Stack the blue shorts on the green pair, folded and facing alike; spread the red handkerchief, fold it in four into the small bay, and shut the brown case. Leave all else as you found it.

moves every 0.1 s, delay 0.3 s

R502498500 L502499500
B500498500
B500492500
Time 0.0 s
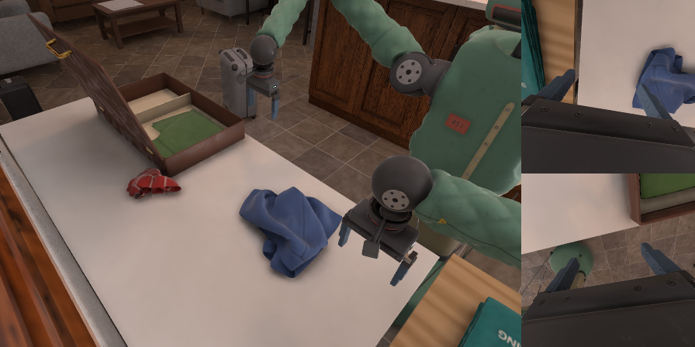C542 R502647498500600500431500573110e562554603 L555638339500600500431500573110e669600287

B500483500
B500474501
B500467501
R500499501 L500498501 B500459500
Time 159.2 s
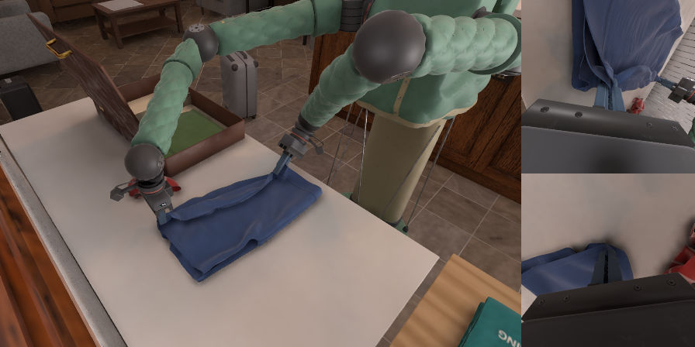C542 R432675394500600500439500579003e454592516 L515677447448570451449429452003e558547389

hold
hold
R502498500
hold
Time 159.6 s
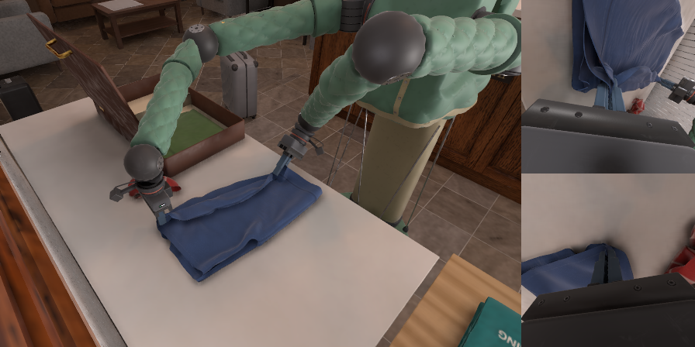C542 R431675394500600500438500579003e454592516 L515677447449570451449429452003e558547389

R500499500500500500510 L501499500500500500510
R498499502500500500509 L501499500500500500508
R496499504500500500516 L501498501500500500517
R496499505
R496499505500500500514 L501499501500500500512
R496498505 L501499501
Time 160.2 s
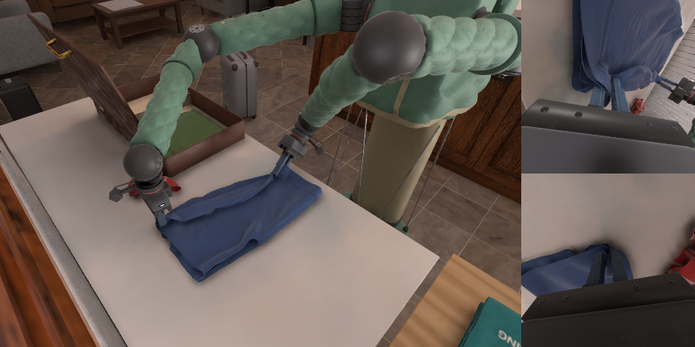C542 R431676394500600500438500579012e454592517 L515677447449571451449429452013e558547389

R495498506 L501499503
R495498507 L503498504501500499500
R494497508 L506498507502500497500
R493496509 L509496510504500496500
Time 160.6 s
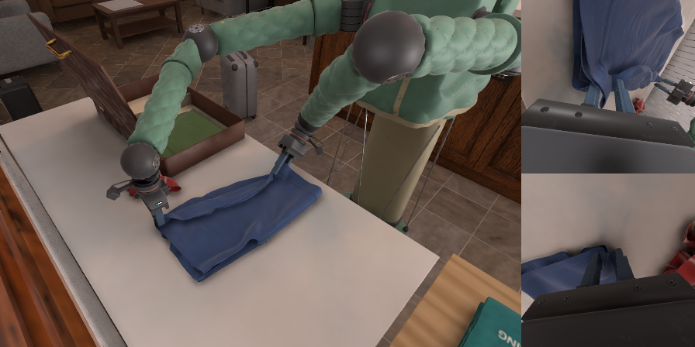C542 R428676396500600500438500579026e453593518 L514677447449571451449429452024e557547389

R494495509 L511495512505500495500
R495495507 L512495512506500494500
R498492504 L511493510507499494500
R501488503 L510488507508498494500
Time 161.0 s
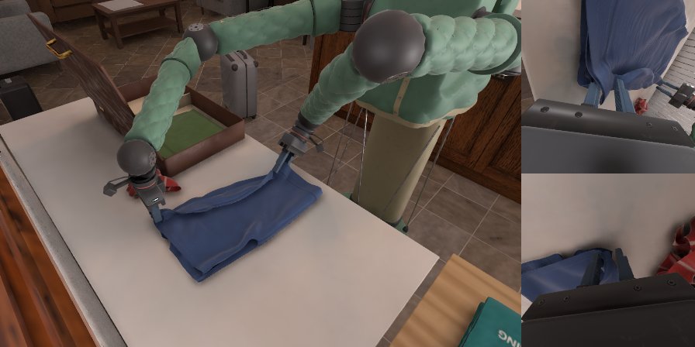C542 R425675400500600500438500579026e452592521 L517676451453576455445435448024e558546388

R505482502 L511481503510495494500
R508475503e499490497 L512474500513492494500
R511472504 L513472497513489495500
R514472504 L513472496513487496500
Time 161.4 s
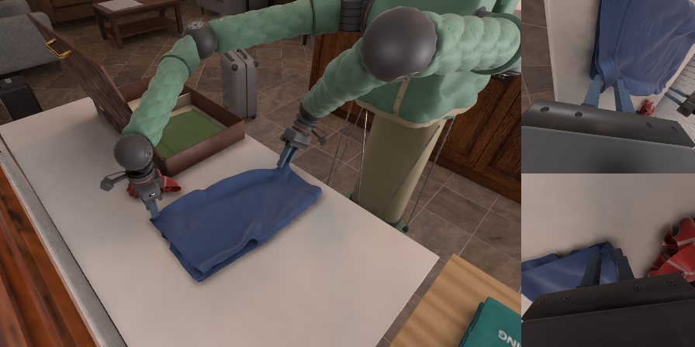C542 R424672401500600500438500579026e452591523 L521673454460583461441444441024e563543383

R515477505 L512477495512486497500
R516483506500499500500 L510483493510485498500
R517489506 L510489492509485498503
R520490507500498500500 L511491492508485499500
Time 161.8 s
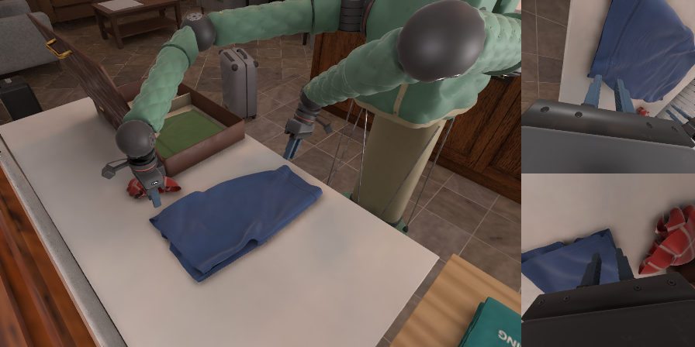C542 R428662403500600500438500579026e450585527 L526662453471592472450461423024e576539371

R522490508500497500500 L512491490508484499504
R524491509501496500500 L512491490508484499500
R526491509501496500500e500499503 L512492489507483499506
R527492509500495500500e499498503 L512493488506483500500
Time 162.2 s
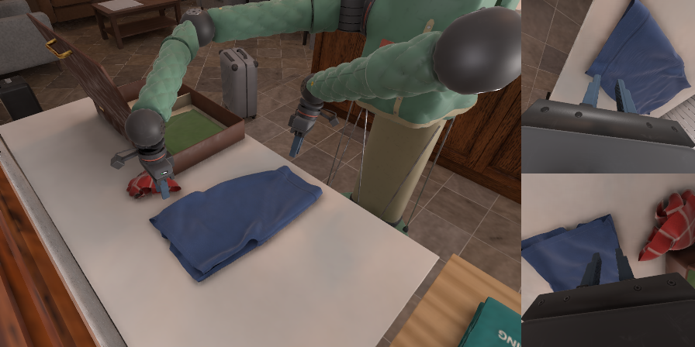C542 R435657405499600499437500577026e450584532 L529658450478595479467472410031e585540362

R528493510500494499500e500499504 L511494488506483500507
R530495512500493499500e500504504 L511495486506482500500
R532492511500493500500e500501503 L510493485505482500508
R534498513500493500500e500504503 L511498485504482500500
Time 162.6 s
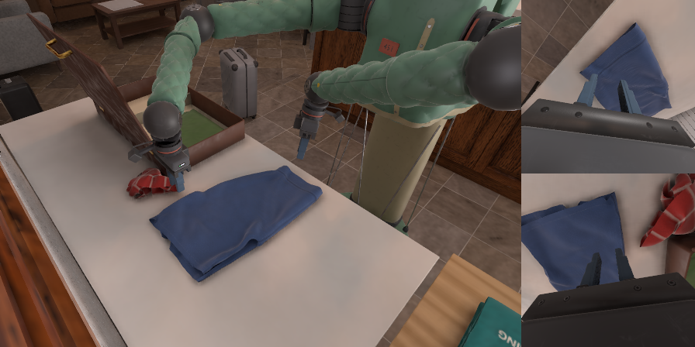C542 R446655409499600500432500573026e449582536 L534655445483597484490482402044e594543354

R533496512500493500500e499502504 L510497484504482501508
R534496513500492500500e500502502 L509497483503481502500
R528499511501493500500e500504501 L508499487502486501500
R515496505 L504496493501493501500
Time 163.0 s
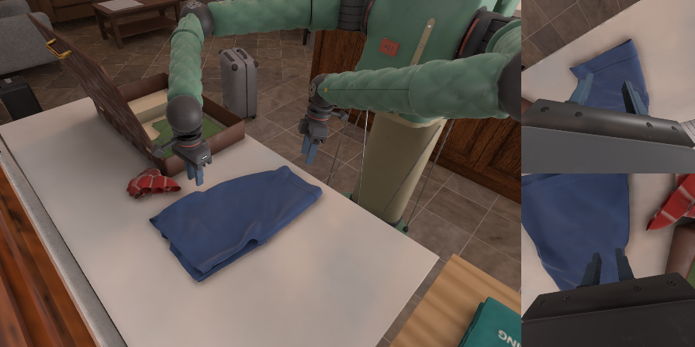C542 R459653414500600500425500566026e448581540 L538653439487598487516489402060e603544348

hold
hold
hold
R508500503499495499503 L502500500502492501500
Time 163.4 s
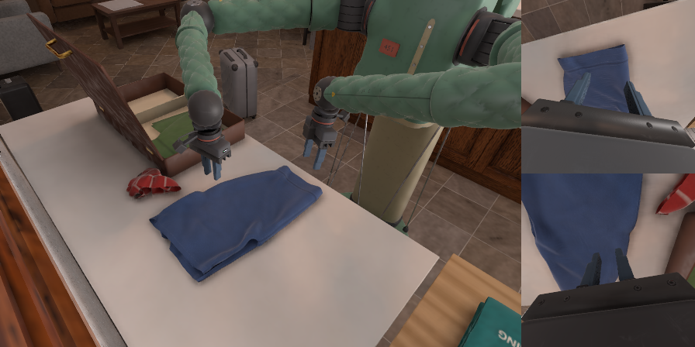C542 R467653418499600500420499560026e448581542 L540653435487598488532492406060e608546346

R515502507499489499506 L502501499503485502500
R519503510499487500500 L503503498504482502500
R519503511499487500503 L503503497504482502503
R519503511499487500500 L503503497503482502500
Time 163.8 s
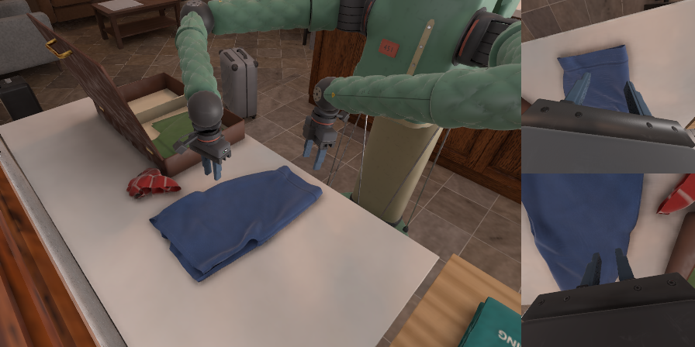C542 R469654419501600499416501554032e448582543 L540654435488599489542495409060e609548345

R519503511499487500503 L503503498503482502500
R519503511499487500500e500502503 L503504498504482501500
R518503511499488500503 L503504497504482501500
R519502511499488501500 L503503497503482502500
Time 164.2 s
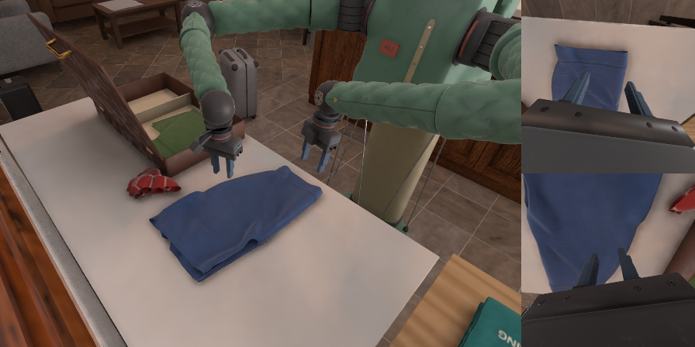C542 R476655423501600498408501539038e448583547 L541655433488599490561500421063e612552342

R519503512499487501503 L503503498503482502500
R519503511499487500500 L504503498504482501500
R519503511499487500503 L504503498504482501503e507511496
R519503511499487501500 L503503497503482501500
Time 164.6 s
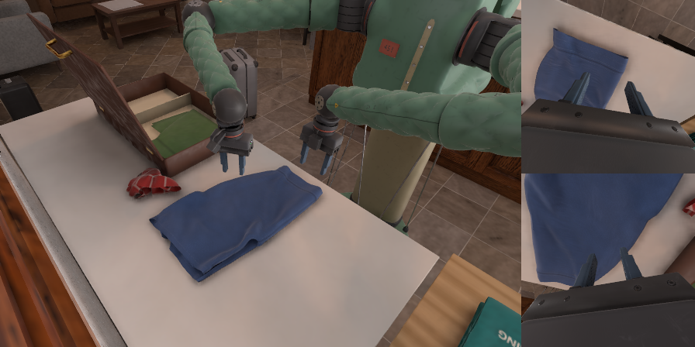C542 R483657428500600496402501522044e448583550 L541657432488599492580505440063e615557340

R519503512499487501503 L503503498503481501500
R518503511499488500500e500500502 L503504498503482501500
R519503510499488500503e500501501 L503504497503482501500
R519503511499487501500 L503503497504482501500
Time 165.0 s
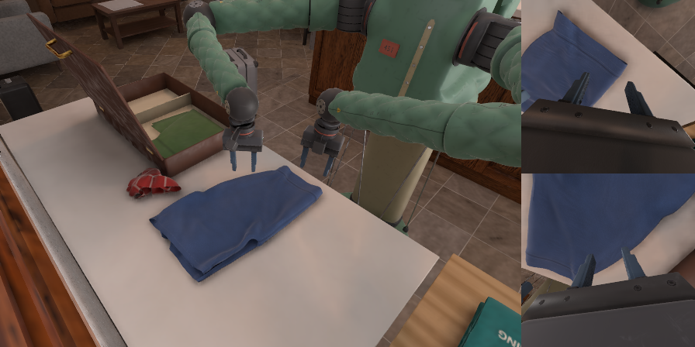C542 R491659433500600495400501503050e448584553 L542659431488599494593508463066e617561339

R519503511499487501503 L503503497504482501500
R519502511499487501500 L504503498503482501500
R519503511499488501503 L504504498503482501503
R518503511499488501500 L503503498503482501500
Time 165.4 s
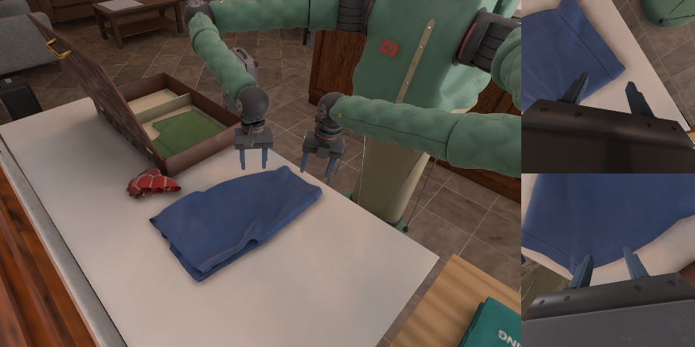C542 R498661437501600493401500484056e448585555 L543661430489599496599511489066e621566337

R518503511499487501504 L503503497503482500500e506509497
R519503511499487501500 L503503498504482500500
R519503511499488501503 L503503498504482501500
R520504512499487501500 L504505498503482500500
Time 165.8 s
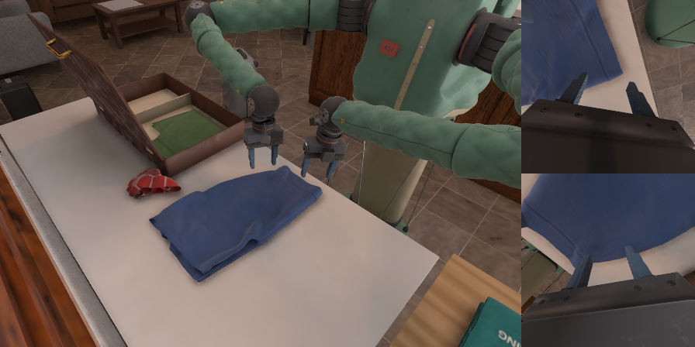C542 R506663443501600492407498464063e448585557 L544663429489599497597511520069e624571336

R518502511499487501503 L503503497503482500500
R518503511499487501500 L503503497503482500503
R519503511499487501503 L503504497503482500500
R519503510499488501500 L503503498503482500500e506509498
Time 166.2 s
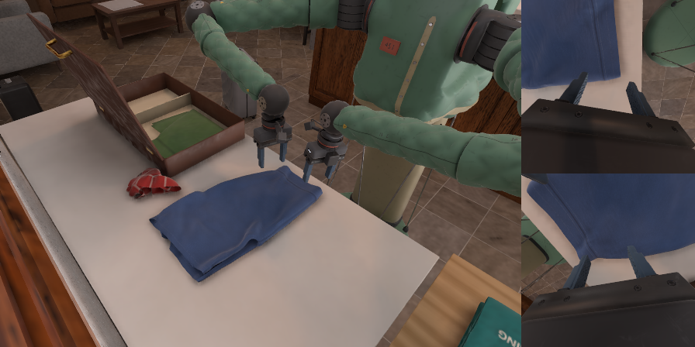C542 R512664447501600490414496450069e449586558 L545664428489599499590510541069e627575335

R518502510499489501500e500502496 L503503498503483500500
R511501507500493501500 L502501498502489500500
hold
R502500500500499500500
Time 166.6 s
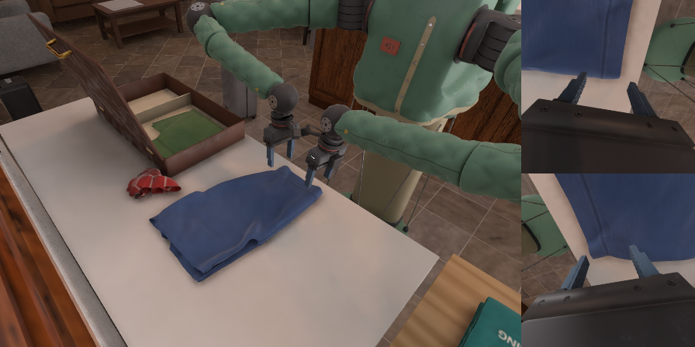C542 R520666451501599489424494435072e449588559 L546666427489599501576508564072e630579334

hold
hold
R501504501 L501505501
R501511501 L501511501500501501500
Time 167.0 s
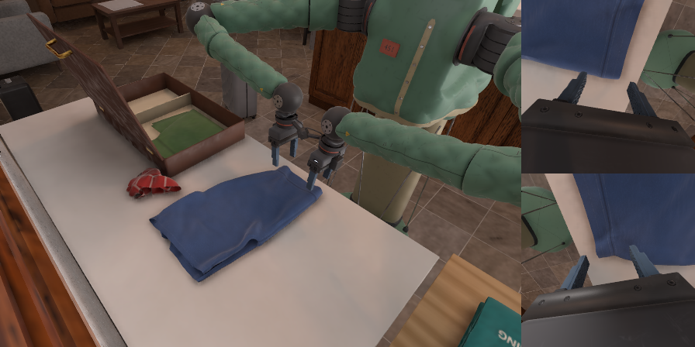C542 R521666452501599489427493432072e449587558 L546667427489599501572507569072e630579334

R501514500501500501500 L501514501
R502514499501500501503 L500513500501500500503
R501513498 L499513500500500500500
R501513499 L500514501
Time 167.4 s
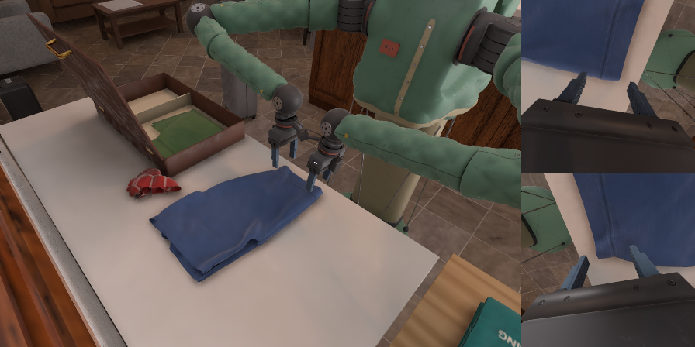C542 R521670453501599489427493432072e449589558 L546670427489599501572507569072e630582334

R501514500 L500514502
R501514499 L500514501
R501513499 L500514500e496507502
R501512499 L500513500
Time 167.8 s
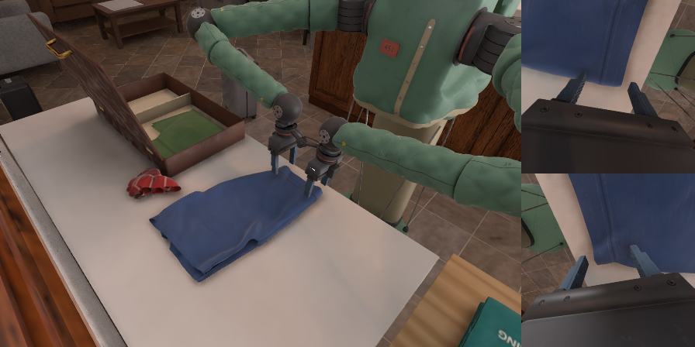C542 R521676452501599490427493431075e449593557 L545676427489599501572507569075e629586335

R501507499 L500507501
R501502500 L501502501
hold
hold
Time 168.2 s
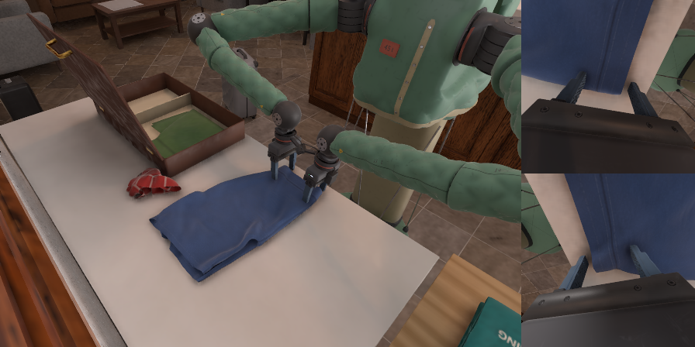C542 R521682452501599490427493431075e450596556 L544682427489599501572507569075e628589335

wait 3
R501499500499500500487 L501500500500500501487
hold
L501501500
L501500500500500500500
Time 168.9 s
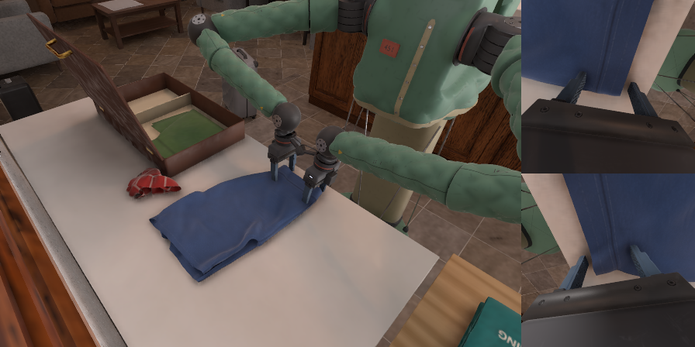C542 R521682452501599489427493432075e450596556 L544682427489599502572507569075e628589335

hold
hold
R501499500500500500497
R501499500500500500490
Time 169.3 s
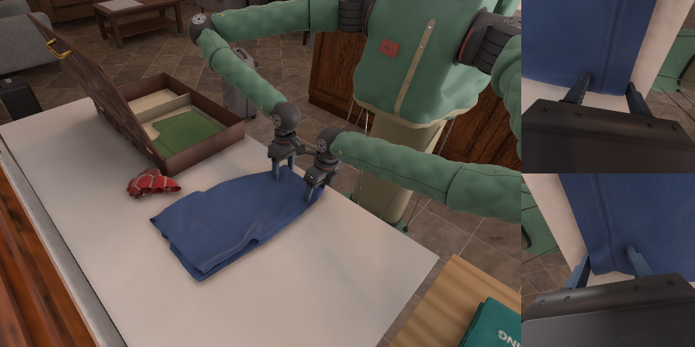C542 R521682452501599489427493432062e450596557 L544682427489599502572507569062e628589335

R502499500500500500490
R502499500501500500509
hold
hold
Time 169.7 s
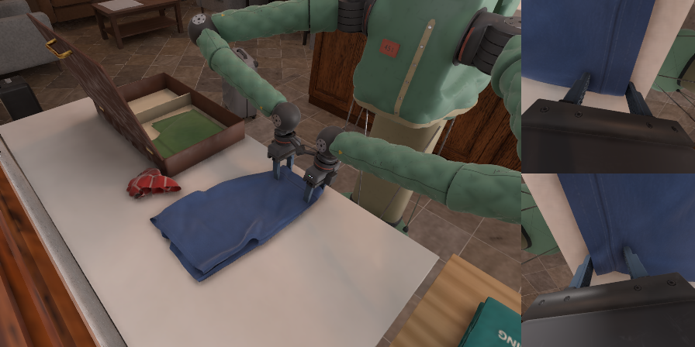C542 R521682452501599489427493432052e450596557 L544682427489599502572507569062e628589335

R501499500500500500490 L501500500500500500486
R501499500500500500490
R501499500500500500490
R501500500500500500497
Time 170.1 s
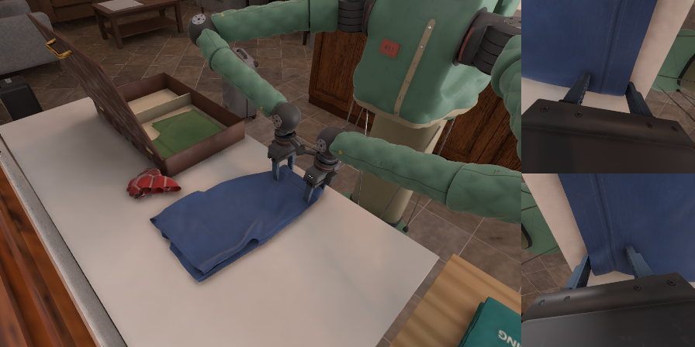C542 R521682452501599489427493432054e450596556 L544682427489599502572507569062e628589335

hold
R502499500
R502499500500500500490 L501500501500500500490
R502500500500500500490 L501500501500500500490
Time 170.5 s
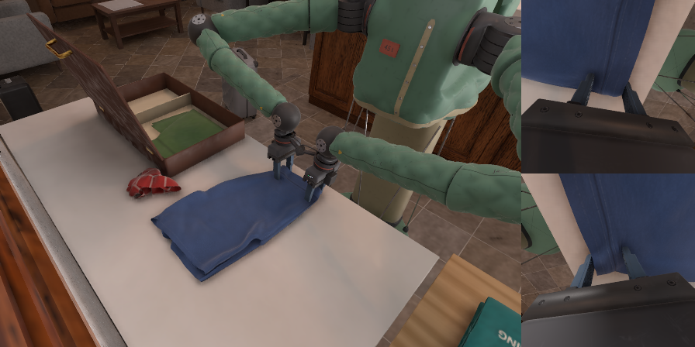C542 R521682452501599489427493432049e450596556 L544682427489599501572507569048e628589335

R501500500500500500497 L502501501501500500497
hold
hold
hold
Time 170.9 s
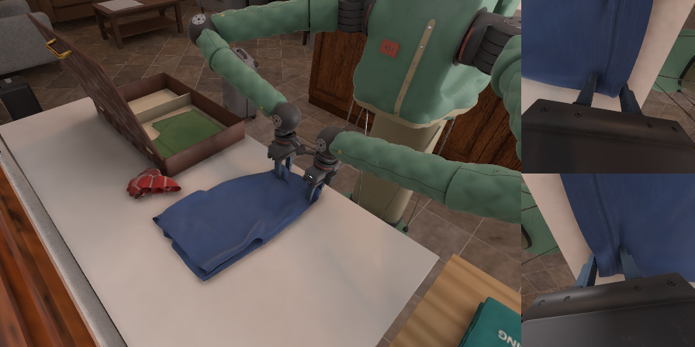C542 R521682452501599489427493432039e450596556 L544682427488599501572508569039e628589335

R502500500500500500490 L502501500500500499490
hold
L502501501
R501500500500500500490 L502501501501500500490
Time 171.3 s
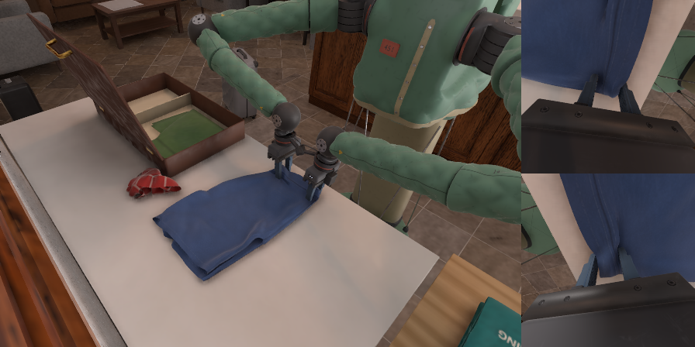C542 R521682451501599489427493432027e450596556 L544682427488599501572508569027e628589335

hold
hold
R501500500501500500492 L502502500500500499492
hold
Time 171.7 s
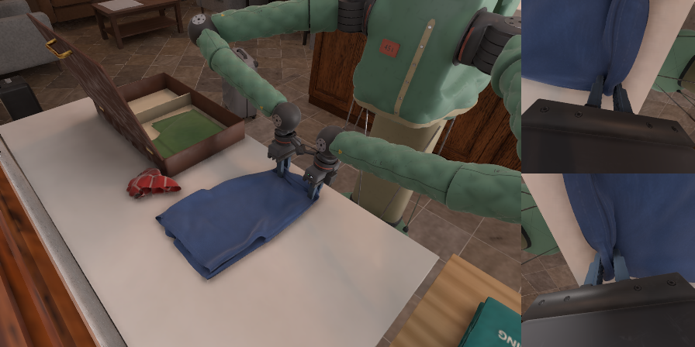C542 R521682451501599488427492432018e450596556 L544682427488599502572507569018e628589335

R502501500500500500493 L502502500500500500495
hold
R501502501500500500494 L502503500500500500495
R501502501500500500494 L502503500500500499495
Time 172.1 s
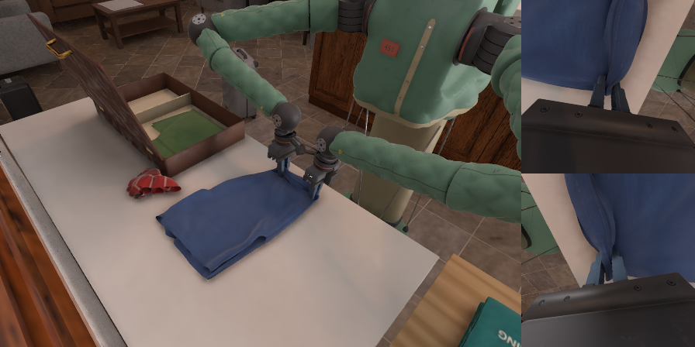C542 R521681451501599489427493432012e450596556 L544681427488599501572508568009e628589335

R501502501500500500494
hold
hold
hold
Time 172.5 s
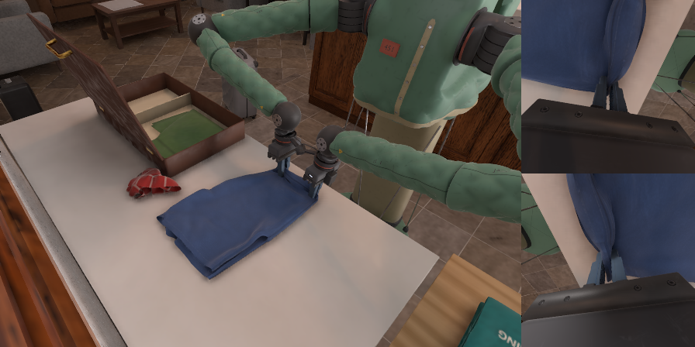C542 R521681452500599488428492432012e450596557 L544681428488599501573508568007e627589335

hold
R502501500
L502502499
hold
R501501501
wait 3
R501493500e499494497 L502494499500500500500
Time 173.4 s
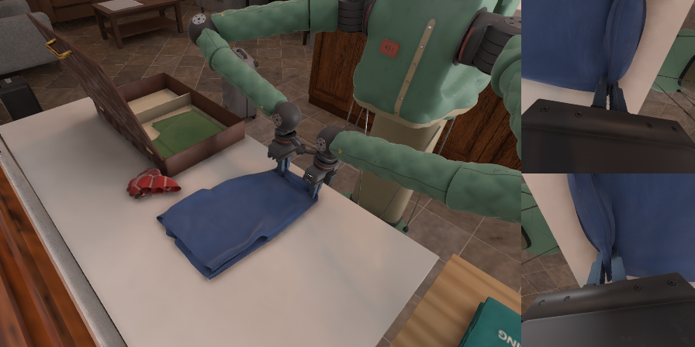C542 R521681452500599488428492432012e450596557 L544681427488599501573508568006e627589335

R500486499 L501486498
R498480497499500501500 L499481497499500501500
R498479497499500502495 L498479497
R497477497499500502495 L497478496499500501500
R496477496499500501495 L496478495499499501500
